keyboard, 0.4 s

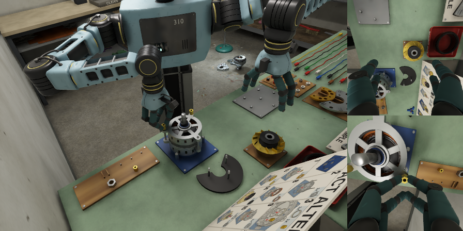R -89 489 539, 0 100 0, -69 0 -72, 6, tips 19 -12 130, 19 10 131, -19 5 128, -19 -4 128. L 232 391 524, 0 100 0, 59 0 -81, 108, tips 19 62 132, 19 -62 131, -19 -62 131, -19 63 131. Base. Camera 611, -6 65 76, 100 9 0

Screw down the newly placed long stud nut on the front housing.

R> d15 w2 e48 x6 index 0 1 0 middle 0 1 1 ring 0 -1 1
